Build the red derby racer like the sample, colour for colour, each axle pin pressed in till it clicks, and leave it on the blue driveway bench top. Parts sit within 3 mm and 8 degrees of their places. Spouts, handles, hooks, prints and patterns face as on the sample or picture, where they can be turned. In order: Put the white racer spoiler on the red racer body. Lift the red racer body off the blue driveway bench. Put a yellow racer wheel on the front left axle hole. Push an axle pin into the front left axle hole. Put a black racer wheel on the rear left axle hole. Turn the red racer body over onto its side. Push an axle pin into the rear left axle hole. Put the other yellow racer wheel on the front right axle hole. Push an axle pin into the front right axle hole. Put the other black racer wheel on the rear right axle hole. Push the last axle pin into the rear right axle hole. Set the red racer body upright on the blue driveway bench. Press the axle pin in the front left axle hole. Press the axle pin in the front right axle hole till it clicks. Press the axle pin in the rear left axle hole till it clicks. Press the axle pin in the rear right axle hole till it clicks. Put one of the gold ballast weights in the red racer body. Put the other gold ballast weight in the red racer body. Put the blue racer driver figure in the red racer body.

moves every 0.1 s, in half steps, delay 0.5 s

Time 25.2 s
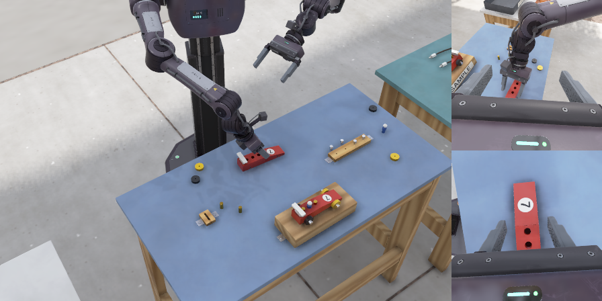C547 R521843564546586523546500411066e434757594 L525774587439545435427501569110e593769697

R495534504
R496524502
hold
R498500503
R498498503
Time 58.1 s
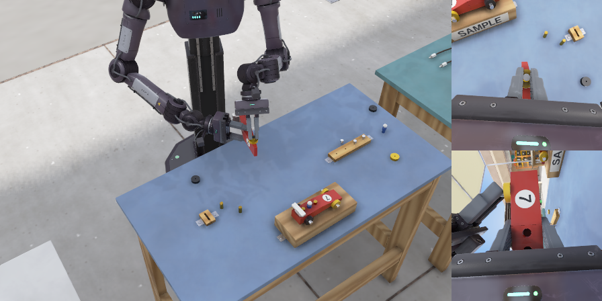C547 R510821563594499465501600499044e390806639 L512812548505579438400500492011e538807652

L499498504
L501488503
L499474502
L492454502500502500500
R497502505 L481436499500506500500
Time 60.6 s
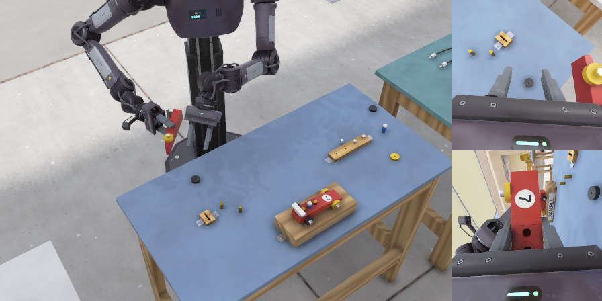C547 R441813559573500431500600501044e353782667 L464815539478577439406499533048e528799637

L496566502499506502500e501504506
L495562504
L498544503500502500500
L499526502500502500500
R501498503 L501510503
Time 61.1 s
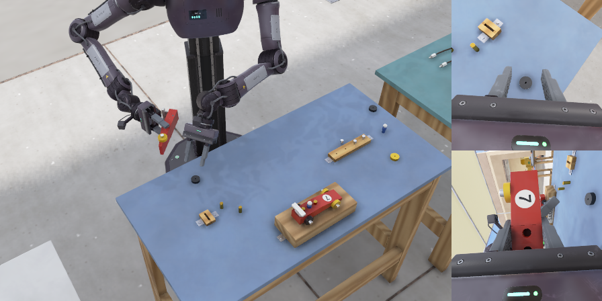C547 R439813559572500430500600501044e352781668 L460835538475576440408500539048e533799637

hold
hold
hold
hold
hold
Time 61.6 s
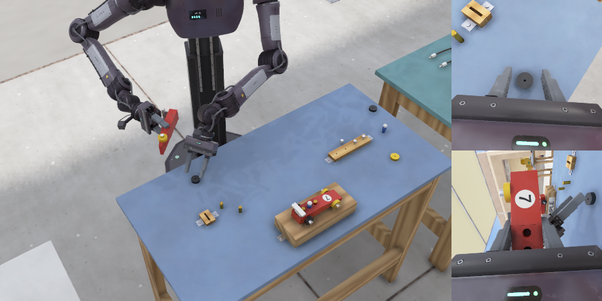C547 R439813559572500430500600501044e352781668 L459846538473576441409499541048e534799638

R503498502
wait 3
L502506501
L502514501498502499500
L502522501
L504526501
L503522502
L503514502
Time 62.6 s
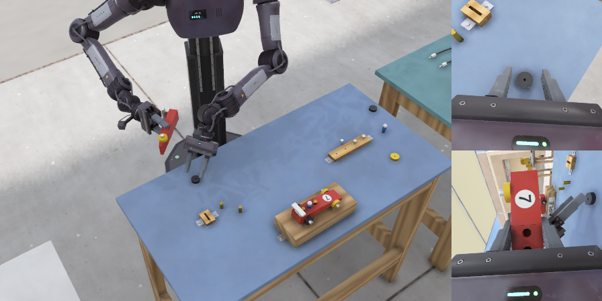C547 R439813559572500430500600501044e352781668 L459847538473576441409499541048e534799638

L501506503
L501502503
hold
L503498502499500502495
hold
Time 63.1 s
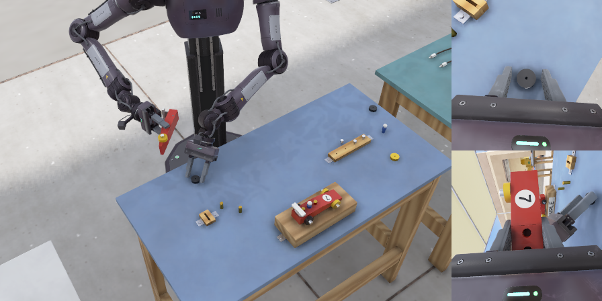C547 R439813559572500430500600501044e352781668 L460853538473576441409500542048e533799638

L501498503500500500500
L501498503
L501498503500500500495
hold
L503498502500500500495
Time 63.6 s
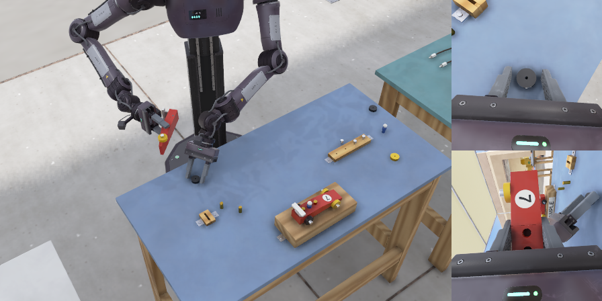C547 R439813559572500430500600501044e352781668 L460853538472575440409500542048e534799638

hold
L502498501500500500495
hold
L501498503500500500495
hold
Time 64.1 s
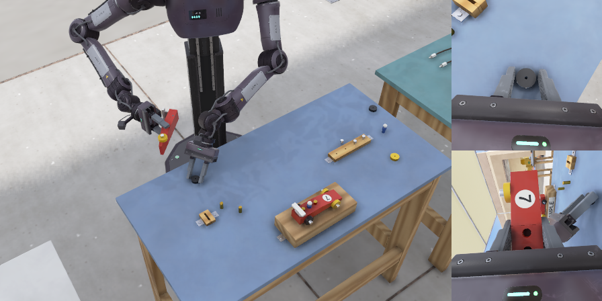C547 R439813559572500430500600501044e352781668 L459853538473576441409500542033e533799638

L502498504500500500495
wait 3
L502488501
L503474502
L505452503499498502500e502502501
L507434504e502502501
